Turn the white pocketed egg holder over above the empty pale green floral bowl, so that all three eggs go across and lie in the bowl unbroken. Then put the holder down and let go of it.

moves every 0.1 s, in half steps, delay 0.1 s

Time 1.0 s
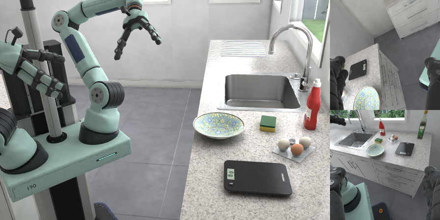C527 R417584482580552529522520404152t500408677i515590678m485590678e280564493 L468590566505558419412541523152t500592677i515409678m485409678e382579635

hold
L526506496503494506500t500496500i500504500m500504500
L567514490509486517500t500493500i500508500m500508500
L597522483514480522500t500490500i500510500m500510500
L604524482514478522500t500490500i500510500m500510500
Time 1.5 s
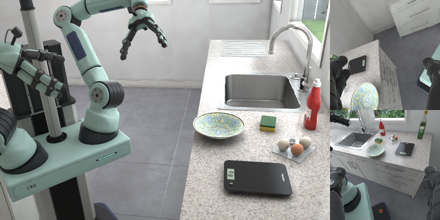C527 R417584482580552529522519404152t500408677i515590678m485590678e280564493 L481593564506563423406531518144t500584677i515418678m485418678e390569629

L600524482514476522500t500491500i500510500m500510500
L601524484514474522500t500493500i500510500m500510500
L603526484513472520500t500494500i500510500m500510500
L603528484513470518500t500494500i500510500m500510500
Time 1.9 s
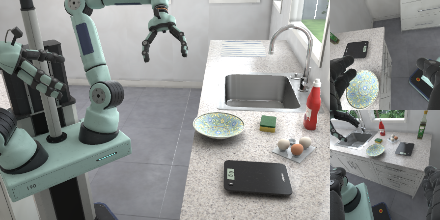C527 R417584482580552529522519404152t500408677i515590678m485590678e280564493 L502598561507572431401513503121t500574677i515431678m485431678e409555618

L600528482513470518500t500493500i500511500m500511500
L599528483511470519500t500493500i500511500m500511500
L600530482511470519500t500492500i500511500m500511500
L601532484513468516500t500492500i500511500m500511500
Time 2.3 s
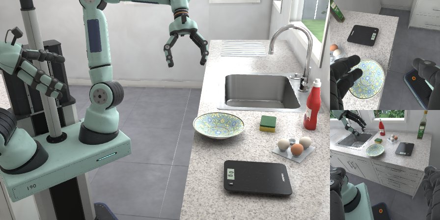C527 R417584482580552529522519404152t500408677i515590678m485590678e280564493 L524605557509579440402498483099t500565677i515444678m485444678e429548607

L599534483512468514500t500491500i500511500m500511500
L597534483512468514500t500491500i500511500m500511500
L597534483512466514500t500491500i500512500m500512500
L595536483512466512500t500491500i500512500m500512500
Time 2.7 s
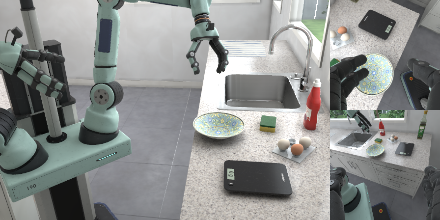C527 R417584482580552529522519404152t500408677i515590678m485590678e280564493 L542612554511585449408490463077t500556677i515456678m485456678e443547601

L591536484512466510500t500491500i500510500m500510500
L589538484512466510500t500490500i500505500m500505500
L587538485511466508500t500490500i500504500m500504500
L585540485511466508500t500489500
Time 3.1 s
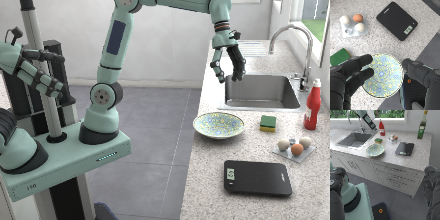C527 R417584482580552529522519404152t500408677i515590678m485590678e280564493 L564621551514591461423486438053t500542677i515467678m485467678e467551594

L583540485509466507500t500496499i500504499m500504499
L581542485509466505500t500487496i500510497m500510497
L577542486511466504500t500497500i500499500m500499500
L575542486511468504500t500494499i500502500m500502500
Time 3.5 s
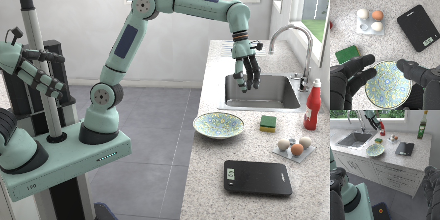C527 R417584482580552529522519404152t500408677i515590678m485590678e280564493 L581631548516595472441487420035t500531675i515473677m485473677e483558588

L573544487509468503500t500503501i500495501m500495501
L569544487508468501500t500502501
L567544488508468501500
L565546486508468501500
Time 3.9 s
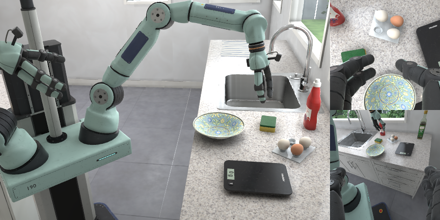C527 R417584482580552529522519404152t500408677i515590678m485590678e280564493 L594639546518596481458490410041t500533676i515469678m485469678e494564582

L563548488510468500500
L559548489510468498500
L555548489508470497500
L553548490508470497500
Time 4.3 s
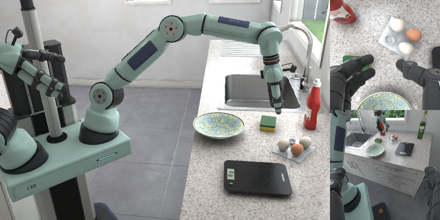C527 R417584482580552529522519404152t500408677i515590678m485590678e280564493 L608651543521598493483497401043t500534677i515468678m485468678e508578571

L549548490506472497500
L545546489506474497500
L540542494506476497500
L533536493505480495500
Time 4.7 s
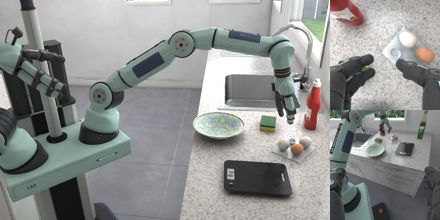C527 R417584482580552529522519404152t500408677i515590678m485590678e280564493 L617660542522598501501500400043t500534677i515468678m485468678e515588564

L524528496503486495500
L514516498502492498500
L506506499
hold
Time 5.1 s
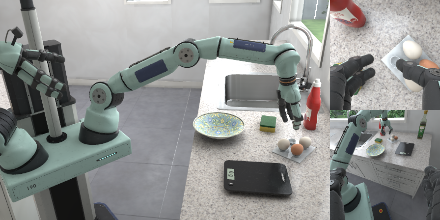C527 R417584482580552529522519404152t500408677i515590678m485590678e280564493 L622665541523597505510502401043t500534677i515468678m485468678e519596559

hold
L500502500
L498520502495500507500
L495540505488502514500
L495548505488502516500
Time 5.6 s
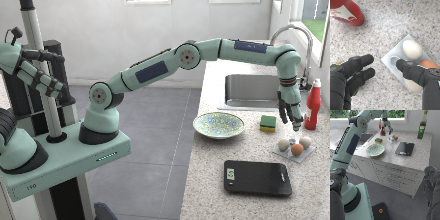C527 R417584482580552529522520404152t500408677i515590678m485590678e280564493 L621670541519598501510499400043t500534677i515468678m485468678e521600560

L496540503492502511500
L496532499
L498526500
L500516502
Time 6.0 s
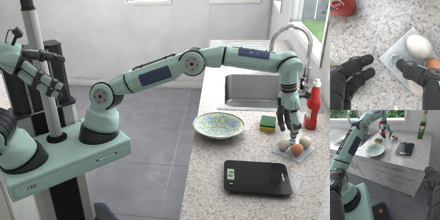C527 R417584482580552529522520404152t500408677i515590678m485590678e280564493 L620677541514599497509496400043t500534677i515468678m485468678e524605561

L500508502
hold
hold
hold
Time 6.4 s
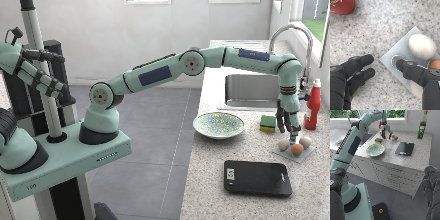C527 R417584482580552529522520404152t500408677i515590678m485590678e280564493 L620678542514599497509496400043t500534677i515468678m485468678e524605562

hold
L500502498
L500506500
L500510500
L500510500
L500508500
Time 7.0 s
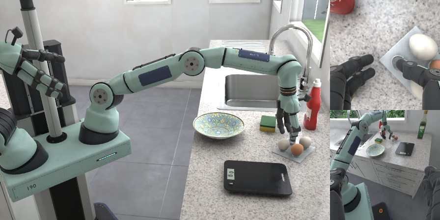C527 R417584482580552529522520404152t500408677i515590678m485590678e280564493 L620680542514599497509496400043t500534677i515468678m485468678e524606562

L500508500
L500510500
L500510500
L500500500
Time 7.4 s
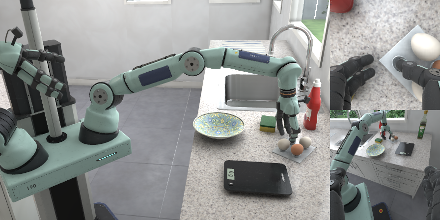C527 R417584482580552529522520404152t500408677i515590678m485590678e280564493 L620681542514599497509496400042t500533676i515468678m485468678e524606562

hold
Lt500501500
hold
Lt500502500
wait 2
L490500504500496502500
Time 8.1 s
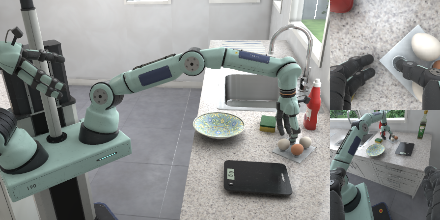C527 R417584482580552529522520404152t500408677i515590678m485590678e280564493 L620681542514599497509496400042t500533676i515468678m485468678e524606562

L475502510499490504500
L466502515499484506500
L462500518499480506500
L462500518499478508500t500499500
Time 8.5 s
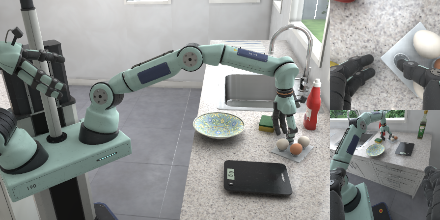C527 R417584482580552529522520404152t500408677i515590678m485590678e280564493 L616681544511599497516496401044t500535677i515468678m485468678e522600563

L464498518499478508500
L468494517501478508500t500498500
L472486514501482508500
L481474507501488506500t500498500
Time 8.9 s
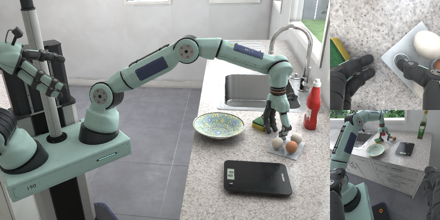C527 R417584482580552529522520404152t500408677i515590678m485590678e280564493 L608680548506600499534497406044t500535677i515468678m485468678e518592566

L492464499501492504500
L502462490
L511464480500498502500
L516470471501500504500
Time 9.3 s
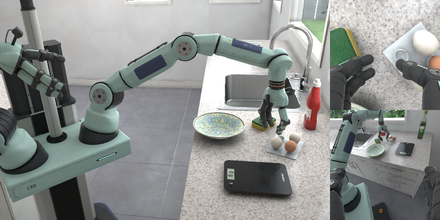C527 R417584482580552529522520404152t500408677i515590678m485590678e280564493 L606673547504600499538498408042t500533677i515468678m485468678e518592564

L519480467
L516490471500500502500
L511496482
L505498491
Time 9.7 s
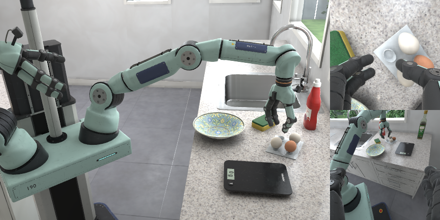C527 R417584482580552529522520404152t500408677i515590678m485590678e280564493 L610669541502600499539499408042t500533677i515468678m485468678e522601559

hold
hold
L502502500
L506516497500506502500
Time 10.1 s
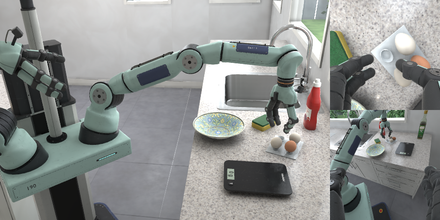C527 R417584482580552529522520404152t500408677i515590678m485590678e280564493 L610669540502600499539499408042t500533677i515468678m485468678e522602559

L509530495501512504500
L507536493501512504500
L504532497
L502526500
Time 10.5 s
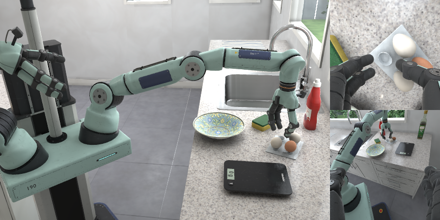C527 R417584482580552529522520404152t500408677i515590678m485590678e280564493 L612674539500600500533500405042t500533677i515468678m485468678e525609557

L500522500500500500500
L500522500t500501500
L500516500
L500510500
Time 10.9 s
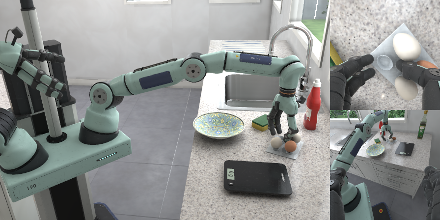C527 R417584482580552529522520404152t500408677i515590678m485590678e280564493 L612680539499600500532500405042t500533677i515468678m485468678e525610558

hold
L502502500
hold
hold
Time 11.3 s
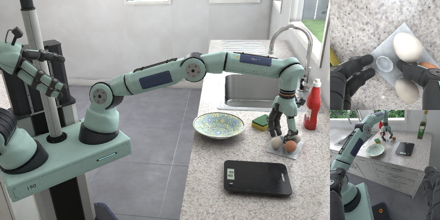C527 R417584482580552529522520404152t500408677i515590678m485590678e280564493 L612681539500600500532500405043t500534677i515468678m485468678e525610558

hold
hold
L500504500
L500506500
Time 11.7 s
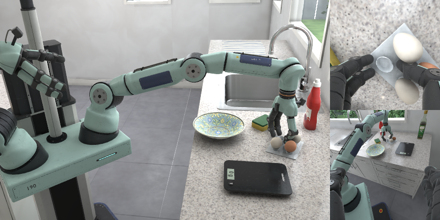C527 R417584482580552529522520404152t500408677i515590678m485590678e280564493 L612681539500600500532500405043t500534677i515468678m485468678e525610558

L500506500
L500506500
L500508500
L500500500
Li500499501m500499501
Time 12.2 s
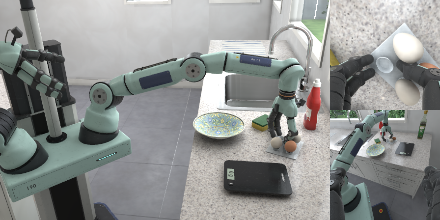C527 R417584482580552529522520404152t500408677i515590678m485590678e280564493 L612682539500600500532500405043t500534677i515468678m485468678e525610558

hold
hold
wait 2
Lt500497500i500504500m500504500
Lt500495500i500505500m500506500
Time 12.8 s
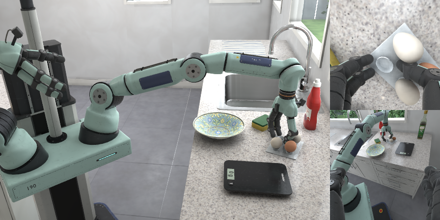C527 R417584482580552529522520404152t500408677i515590678m485590678e280564493 L612681539500600500532500405043t500534677i515468678m485468678e525610558

Lt500495500i500506500
Lt500495500i500505500m500506500
Lt500495500i500505500m500506500
Lt500495500i500505500m500506500
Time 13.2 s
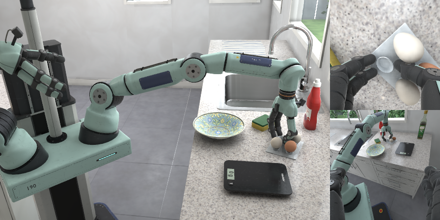C527 R417584482580552529522520404152t500408677i515590678m485590678e280564493 L612682539500600500532500405031t500528677i515474678m485475678e525610558

Lt500501500i500505500m500506500
Lt500501500i500501500m500506500
Lm500506500
Lt500492498i500505498m500504498
Lt500480493i500514495m500512495
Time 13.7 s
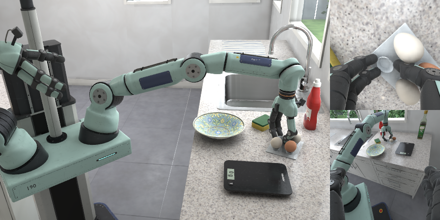C527 R417584482580552529522520404152t500408677i515590678m485590678e280564493 L612682539500600500532500405025t500526677i515477678m485481678e525610558

Lt500470487i500522491m500520491
L500504500500498500500t500470486i500524491m500522490
L500510500500492500500i500524491m500523490
L500512500500482500500
L500512500500474500500
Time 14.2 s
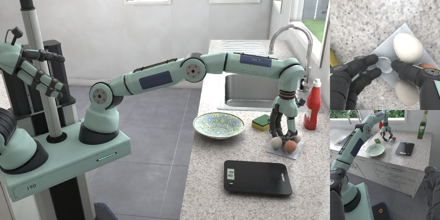C527 R417584482580552529522520404152t500408677i515590678m485590678e280564493 L612682539500600500534500406021t500524676i515478678m485482678e525610558

L500514500500470502500
L498514500500468502500t500475489m500524489
L498518498502474502500t500484494i500515494m500518493
L500514498t500483493i500515494
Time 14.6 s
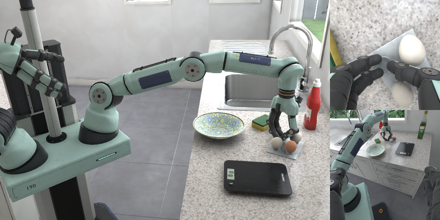C527 R417584482580552529522519404152t500408677i515590678m485590678e280564493 L612681539501600499554499416007t500515672i515485676m485486676e524609557

Lt500482492m500517493
L500514500t500481491i500516493
hold
hold
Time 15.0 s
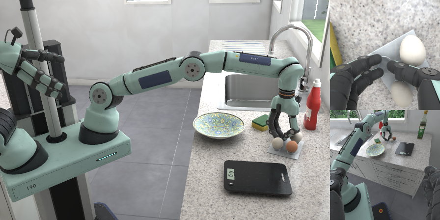C527 R417584482580552529522519404152t500408677i515590678m485590678e280564493 L612681539501600500556499417007t500515673i515485676m485486676e524609557

L498500500496496501500
L496484503494498499500
L497468505491498497500
L497454505491500495500
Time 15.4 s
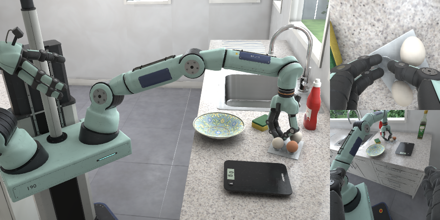C527 R417584482580552529522520404152t500408677i515590678m485590678e280564493 L612678539502600496557496418007t500516674i515486675m485488676e523604559

L495450505493502495500
L493444507493508497500
L485438510494520499500
L476436516496532499500
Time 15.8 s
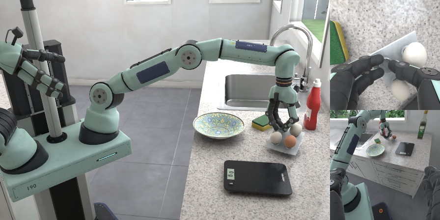C527 R417584482580552529522520404152t500408677i515590678m485590678e280564493 L610667541504600491551491414007t500517675i515489674m485487676e520596563

L469446519496542501500
L465456522496552501500
L461472522498556500500
L459480521498558500500
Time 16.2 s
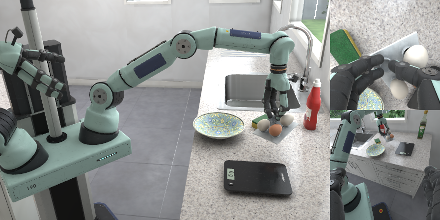C527 R417584482580552529522520404152t500408677i515590678m485590678e280564493 L603658545501599489517489402007t500517675i515489674m485487676e514587568

L456488515496558501500
L456492515496558501500
L453496513496558501500
L453498511496558501500
